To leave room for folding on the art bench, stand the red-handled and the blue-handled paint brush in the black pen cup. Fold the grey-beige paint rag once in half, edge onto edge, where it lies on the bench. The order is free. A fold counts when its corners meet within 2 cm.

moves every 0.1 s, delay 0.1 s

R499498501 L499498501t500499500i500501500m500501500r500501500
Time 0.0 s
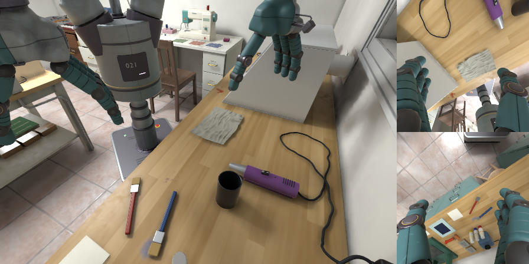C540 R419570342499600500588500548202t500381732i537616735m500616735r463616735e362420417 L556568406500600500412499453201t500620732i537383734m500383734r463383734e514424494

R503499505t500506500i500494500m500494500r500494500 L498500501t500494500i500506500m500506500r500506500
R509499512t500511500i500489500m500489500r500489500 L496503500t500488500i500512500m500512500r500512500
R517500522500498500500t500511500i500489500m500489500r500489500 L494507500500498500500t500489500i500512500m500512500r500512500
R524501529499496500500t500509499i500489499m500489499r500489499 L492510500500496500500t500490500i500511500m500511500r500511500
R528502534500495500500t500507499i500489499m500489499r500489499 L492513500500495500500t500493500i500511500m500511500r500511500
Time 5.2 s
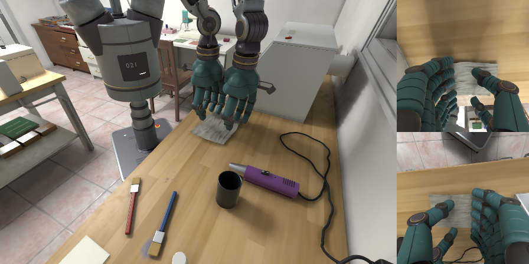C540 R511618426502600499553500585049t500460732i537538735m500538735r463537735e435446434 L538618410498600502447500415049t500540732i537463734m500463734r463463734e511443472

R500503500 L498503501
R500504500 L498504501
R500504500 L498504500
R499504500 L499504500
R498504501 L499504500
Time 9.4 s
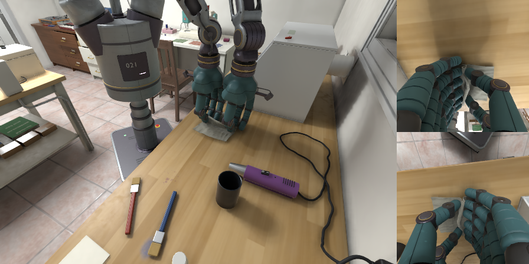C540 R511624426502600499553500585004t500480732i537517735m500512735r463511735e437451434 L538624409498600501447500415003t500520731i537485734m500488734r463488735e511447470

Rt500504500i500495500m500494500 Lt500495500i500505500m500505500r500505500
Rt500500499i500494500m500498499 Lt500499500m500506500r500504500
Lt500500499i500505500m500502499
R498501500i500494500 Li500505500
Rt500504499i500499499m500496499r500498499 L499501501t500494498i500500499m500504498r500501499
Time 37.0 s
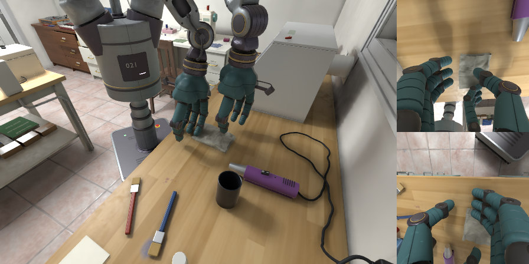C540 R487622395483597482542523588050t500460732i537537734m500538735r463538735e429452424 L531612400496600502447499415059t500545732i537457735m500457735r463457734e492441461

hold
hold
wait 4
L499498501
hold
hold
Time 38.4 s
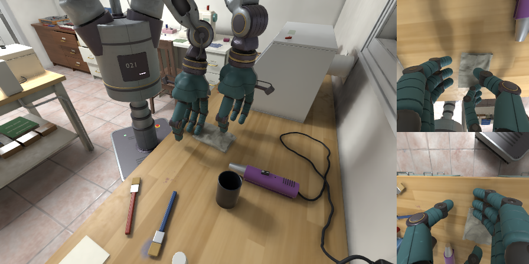C540 R487620396483597483542523588058t500456732i537542735m500542735r463548736e429451425 L531612400496600503448500415059t500545732i537457735m500457735r463457734e492441460

R502478516501501496500r500500499
R502479524503503492500r500494499
R501483529504504488500r500493499
R501489531505504487500
R501494530506504487500
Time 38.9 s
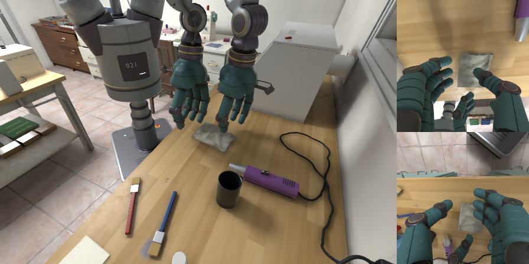C540 R490612407497599486549514586059t500455732i537542735m500543735r463544735e422438427 L531612400496600503448500415059t500545732i537457735m500457735r463457734e492441460

R502497528506504488500
R502498523505503491500
R501499519504501494500
R500499511
R498499505502500499500
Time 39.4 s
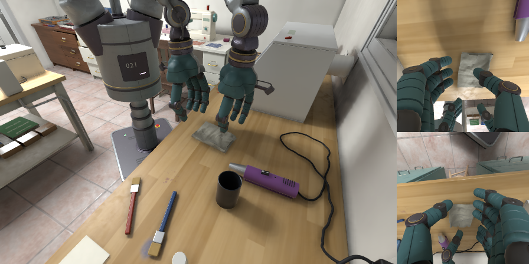C540 R492611418510599492553501585059t500455732i537543735m500543735r463543735e418433429 L531612400496600503448500415059t500545732i537457735m500457735r463457734e492441460

hold
hold
hold
Rt500496501i500507502m500504501r500506501
Rt500483505i500527504m500521505r500526504
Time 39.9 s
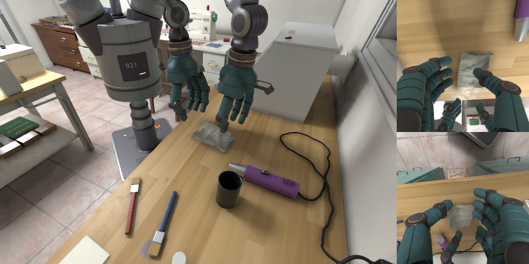C540 R491611418511599493553500585060t500455732i537544735m500543735r463544735e417433428 L531612400496600503448500415059t500545732i537457735m500457735r463457734e492441460

Rt500452507i500569501m500548505r500569501
Rt500437501i500606476m500556500r500606476
Rt500447497i500590470m500552495r500590469
Rt500468494m500532494r500552472
Rt500482495i500520485r500521484
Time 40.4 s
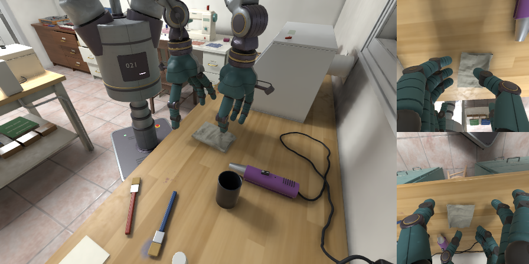C540 R492611418511599493553500585192t500391735i537657713m500611736r463656713e417433427 L531612400496600503448500415059t500545732i537457735m500457735r463457734e492441460

hold
Rt500493497i500504496
hold
R498499497t500509499m500495500 L499497501
R495499490500501500500t500512500m500489500 L499494501
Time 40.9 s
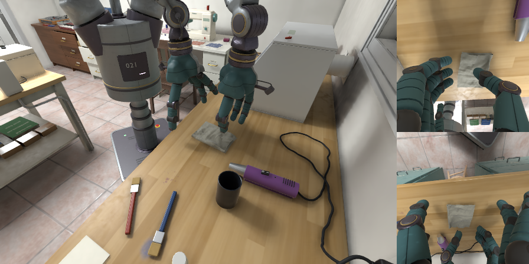C540 R491611418511599493553500585202t500383732i537664707m500615735r463664706e417433427 L531612400496600503448500415059t500545732i537457735m500457735r463457734e492441460

R491499482500503500500t500512500m500489500 L499490502
R488499475501505499500t500508500m500489500 L499487502
R486499470501508499500t500506500m500489500 L500483503
R485498466502509500500t500505500m500489500 L501480503
R485498466502510500500t500506499m500490499 L502478504
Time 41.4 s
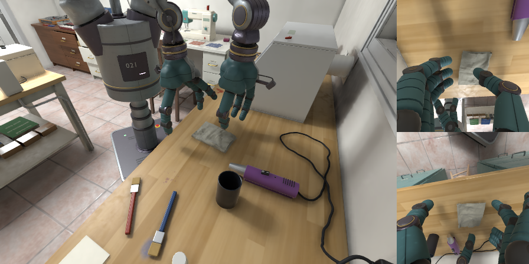C540 R486612405510599494561499579170t500398733i537664706m500596735r463664706e410435421 L532606401496600502448500415059t500545732i537457735m500457735r463457734e491437463

R485498466502511500500t500507499m500489499 L502478504
R485498466501511500500t500507500m500489500 L502478504
R485497466501511500500t500508500m500488500 L502477504
R485497466501510500500t500508500m500487500 L502478505
R485498466501510500500t500509500m500488500 L502478505
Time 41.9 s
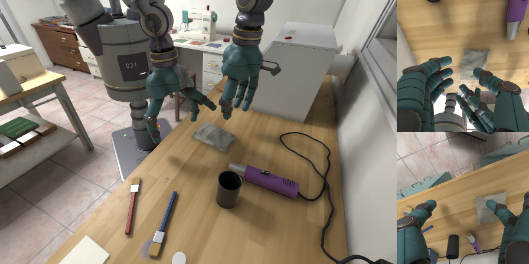C540 R479611390509600495574497567146t500407732i537664706m500581734r463664706e403438415 L533596402496600502448500415059t500545732i537457735m500457735r463457734e490431467

R486498466501510500500t500509500m500488500 L502478505
R486497467501511500500t500509500m500488500 L502479506
R485497467501511500500t500509500m500488500 L503478506
R486497466501511500500t500510500m500488500 L504479506
R485498466501510500500t500510500m500488500 L504478506
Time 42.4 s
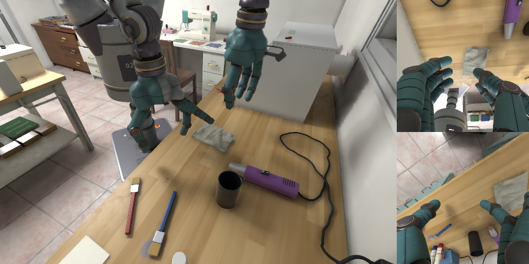C540 R472611371508600497586495551112t500420732i537664706m500561734r463664706e393443407 L535585405496600502448500415059t500545732i537457735m500457735r463457734e489424473

R486498466501510500500t500511500m500488500 L504480507
R485498467501511501500t500510500m500488494 L504480507
R486498467501511501500t500511500m500488486 L505481508
R485498467501510501500t500511500m500488480 L505484509
R485499466500510500500t500512500m500489482 L506487509
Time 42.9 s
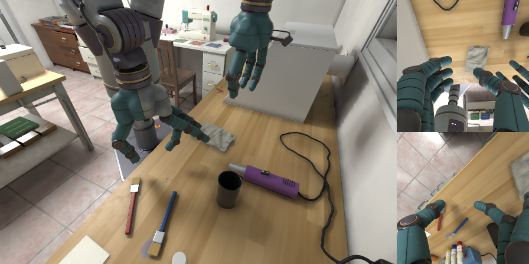C540 R464611354506600499594495534077t500435732i537664706m500540721r463664706e388449402 L538576408496600502448500415059t500545732i537457735m500457735r463457734e489419478

R486500466500510500500t500512500m500490490 L505491508
R486501467500511500500t500512496m500490496 L504495507
R486502467501510501500t500512489m500493499 L503497505
R485504467500510501500t500512484 L501498503
R486508468500508500500t500512480
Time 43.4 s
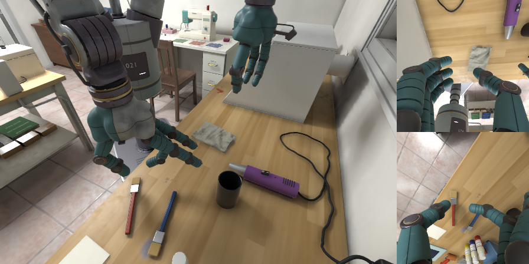C540 R457612337505600501599495516045t500454723i537664706m500528711r463664706e386458398 L541574411496600502447500415059t500545732i537457735m500457735r463457734e490418480

R486512470499505500500t500512485
R488515474499502500500t500509491
R492518482t500506497
R495518489t500504500
R498516495t500493505m500498499
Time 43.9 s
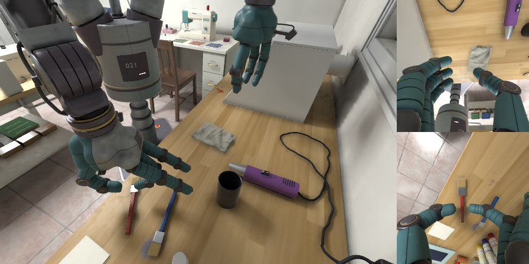C540 R452621326504600502599495512031t500467707i537664706m500527711r463664706e385470394 L540574411496600502448500415059t500545732i537457735m500457735r463457734e490418480

R499510499t500499501i500494505m500492496r500494505
Rt500503500i500500501m500501500r500500501
Rt500506498m500502501r500501499
R500498501
hold
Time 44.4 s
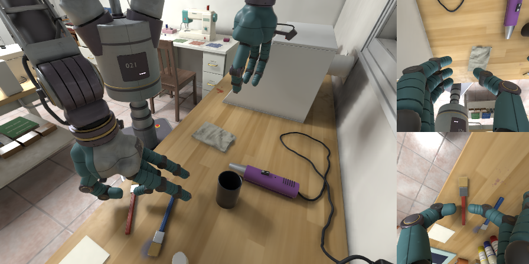C540 R452624325504600500599496512029t500469708i537663707m500526710r463664707e386471393 L540574411496600503447500415059t500545732i537457735m500457735r463457734e490418480

Ri500501499
hold
R500498502
R501497502
L500499502
hold
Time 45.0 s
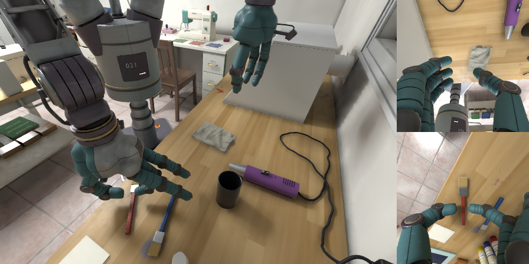C540 R452624325505600500599496512028t500470708i537664706m500527710r463664706e386471393 L540574411496600503447500415059t500545732i537457735m500457735r463457734e490418480

hold
hold
R499499501
R500501501t500502499i500497503m500497499r500497503
R500503502t500502500i500501500m500499500r500501500
R501504503t500501499i500498502m500498499r500498502
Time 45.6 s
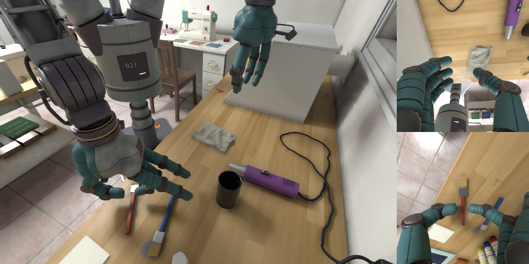C540 R452624325504600500599496512026t500471708i537663707m500525710r463663707e386472393 L541575411496600503447500415059t500545732i537457735m500457735r463457734e490418480

R501504503t500501500i500501499m500500501r500501499
R501503502
R500503501i500504496r500504496
R500504501
R500505501 L499498501
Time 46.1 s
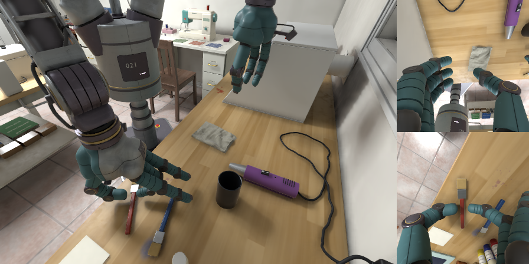C540 R453627326504600500599496512026t500472708i537661709m500526711r463661710e387474393 L541575411496600503447500415059t500545732i537457735m500457735r463457734e490418480

R500504501r500505495
R499504501
R499504502
R499505502
R500504501
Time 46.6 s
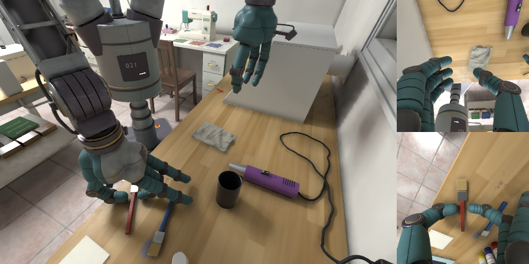C540 R453630326504600500599496512026t500472708i537661710m500525711r463661710e388476393 L540575411496600503447500415059t500545732i537457735m500457735r463457734e490418480

R499504501
R500498501
Rt500499501
Rt500499502
R499498501t500499501
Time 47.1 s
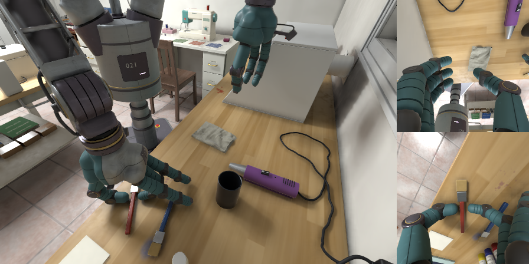C540 R453631326504600500599496512025t500472707i537661710m500525711r463661710e388476393 L541575411496600503447500415059t500545732i537457735m500457735r463457734e490418480

hold
hold
R499495501t500502501i500503497m500497500r500503497
R499493501t500501500m500498499
Rt500503499i500499501m500495498r500499501
R500496502501500500500t500503499i500494505m500495498r500494504
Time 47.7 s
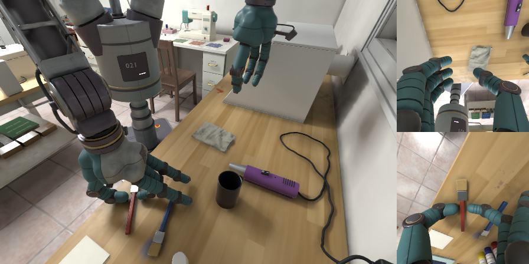C540 R453629326505600500599496512022t500473708i537659711m500523710r463659711e387475393 L540575411496600503447500415059t500545732i537457735m500457735r463457734e490418480

Rt500504500i500505495m500495500r500505495
Rt500504500
R499499500t500504500m500497501
Rt500504500i500503497m500496501
Rt500504500m500496500
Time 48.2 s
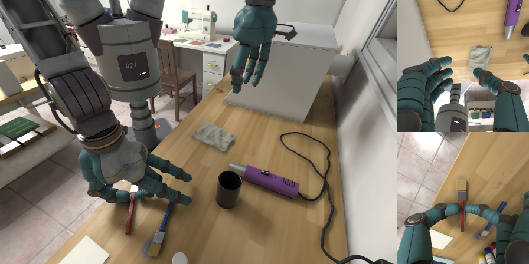C540 R453630326504600501599496512011t500478708i537664706m500517710r463658712e387476393 L541575411496600503447500415059t500545732i537457735m500457735r463457734e490418480

Rt500504500m500495500
Rt500504500m500495500
Rt500500499m500499500
Rt500501499i500498502m500498498r500505495
Rt500502498i500492507m500496497r500499500
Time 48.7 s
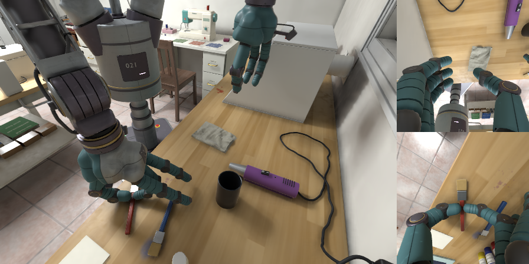C540 R453629326504600501599496512005t500480708i537664707m500514711r463658712e387476393 L540575411496600503447500415059t500545732i537457735m500457735r463457734e490418480

Ri500490508r500495504
Rt500503499i500490508r500494505
Ri500490508r500497503
Ri500490507r500498501
Ri500489507m500495498r500498501
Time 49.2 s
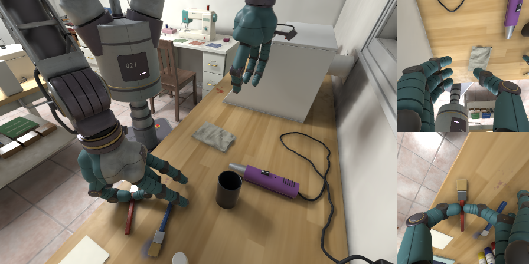C540 R453629326504600501599496512005t500481708i537649719m500514710r463648720e387476393 L540575411496600503447500415059t500545732i537457735m500457735r463457734e490418480

R500496501i500489507r500495503
R500492501i500489506r500492505
R500484501i500489506m500494497r500490506
R501475502499501499500t500504498i500489506r500491505
R503466503498507497500i500490505r500492504
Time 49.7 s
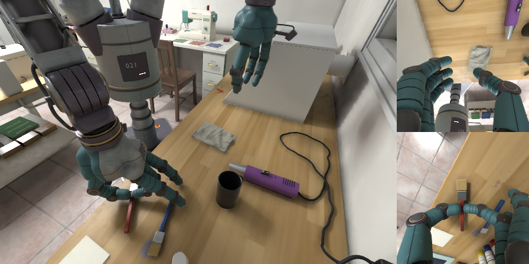C540 R453625326505600500599495511005t500480708i537632728m500513710r463637726e386472393 L541575411496600503447500415059t500545732i537457735m500457735r463457734e490418480

R506460503495516494500i500492504r500493504
R507459503494524491500r500493503
R509462504493527489500r500494503
R512466505494528487500
R514468505495527486500r500496502
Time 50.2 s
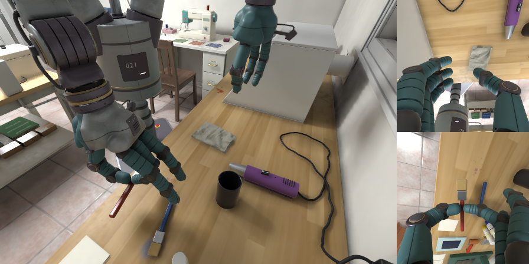C540 R458607326518597484594478474005t500481708i537625732m500513711r463628731e384447402 L540574411496600503448500415059t500545732i537457735m500457735r463457734e490418480

R516470504496526486500
R518471504497525485500
R520473505498525483500
R521474504498525482500
R523476504499524481500
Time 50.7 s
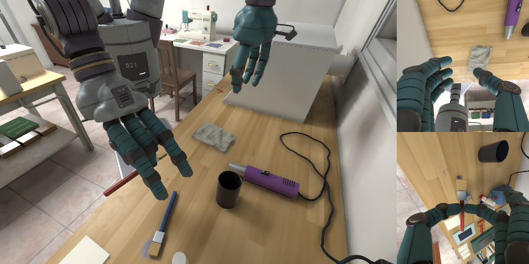C540 R468593327534588466562452439005t500481708i537625732m500513711r463625732e389432413 L540575411496600503447500415059t500545732i537457735m500457735r463457734e490418479

R525477504500523481500
R526480504500522480500
R528482504501522478500
R528484504501521477500
R528486503502520476500
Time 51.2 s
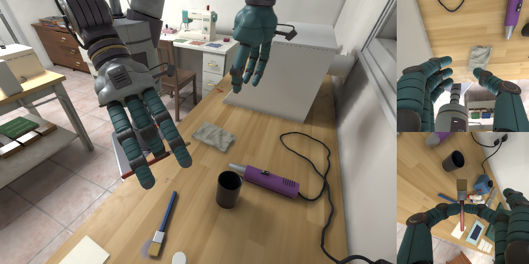C540 R482583327546573449512438422005t500481708i537625732m500513711r463625732e397428420 L541575411496600503447500415059t500545732i537457735m500457735r463457734e490418479

R530487504502518476500
R531489502503517475500
R532490502503516473500
R531493501504515472500e500535475
R532494502504513471500e500540473
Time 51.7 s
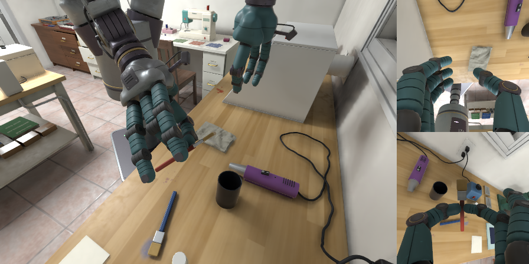C540 R498578327555553435460448424005t500481708i537625732m500513711r463625732e398436414 L541575411496600502448500415059t500545732i537457735m500457735r463457734e490418480

R534496502505512470500e500546472
R533498501505511470500e500552471
R533499500505509470500
R532500499504507473500
R532502499503504479500
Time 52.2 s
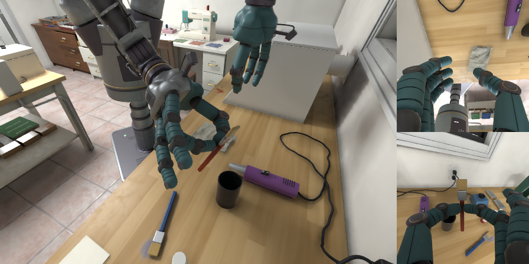C540 R515576327561531427428483433005t500481708i537625732m500513711r463625732e399457403 L541575411496600502447500415059t500545732i537457735m500457735r463457734e490418480

R530503499501501486500
R525502499
R516500500499499497500
R507498501
R501498501
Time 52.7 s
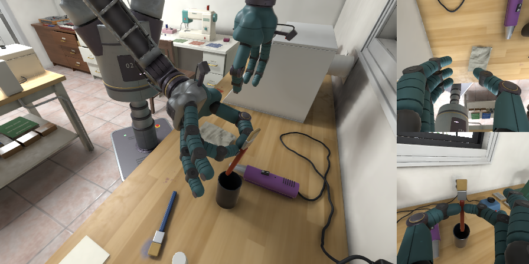C540 R526578326562523425425493435005t500481708i537625732m500513711r463625732e404468401 L541575411496600502447500415059t500545732i537457735m500457735r463457734e490418480

hold
hold
hold
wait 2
R498498500
hold
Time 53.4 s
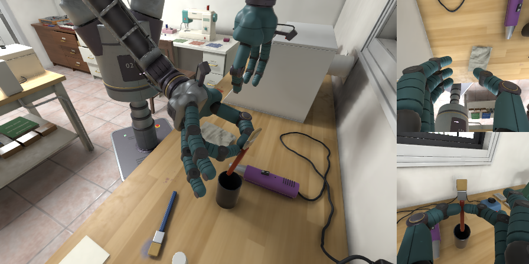C540 R526578326563523426425493434005t500481708i537625732m500513711r463625732e403468401 L541575411496600503448500415059t500545732i537457735m500457735r463457734e490418480

hold
hold
R499504501499501500500
R500512502
R502521504
R502526504
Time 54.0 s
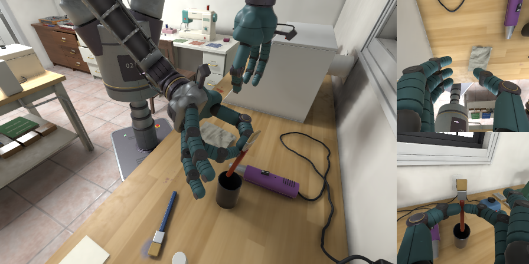C540 R527581326562523425425492435005t500481708i537625732m500513711r463625732e405473400 L541575411496600502447500415059t500545732i537457735m500457735r463457734e490418480

R501530505
R499530505
R498528504500500499500
R497526503
R496521503
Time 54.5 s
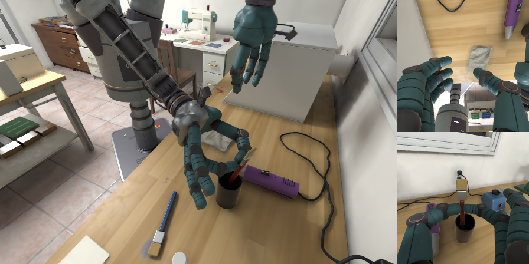C540 R527597328562522425424493435005t500481708i537625732m500513711r463625732e409486399 L541575411496600502447500415059t500545732i537457735m500457735r463457734e490418480

R497515502
R497510503
R498505502
hold
R499499501
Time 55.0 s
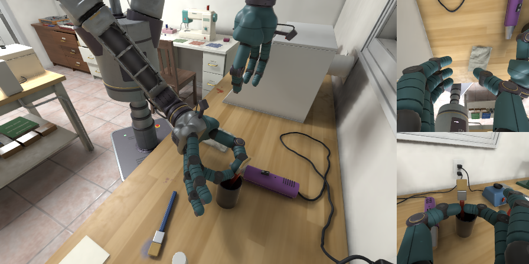C540 R526604328562522425424493435005t500481708i537625732m500513711r463625732e409491399 L541575411496600502447500415059t500545732i537457735m500457735r463457734e490418480

hold
hold
R499498500t500502499m500497499
Rt500501500m500499500
Rt500499500m500501500
Rt500498500m500502500
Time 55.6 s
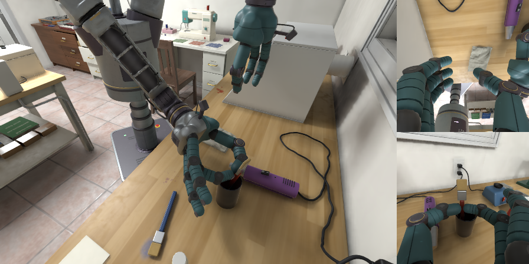C540 R527604328562522425425493435005t500480708i537625732m500514711r463625732e409491399 L541575411496600503447500415059t500545732i537457735m500457735r463457734e490418480

Rt500497500m500503500
Rt500493500i500516492m500508500r500516491
Rt500490500i500522488m500512500r500522488
Rt500492500i500522487r500530481
Ri500521486r500523484
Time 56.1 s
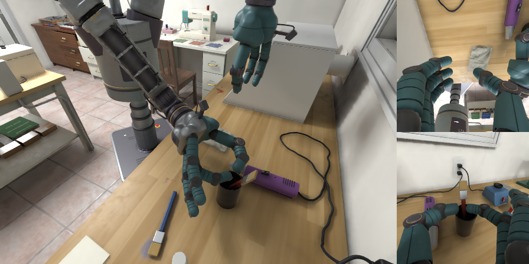C540 R526604328562522425424493435025t500472708i537644722m500525711r463646721e409491399 L541575411496600503447500415059t500545732i537457735m500457735r463457734e490418480

Ri500518487r500517487
Ri500514489r500510492
hold
Ri500504496r500502498
R498497501
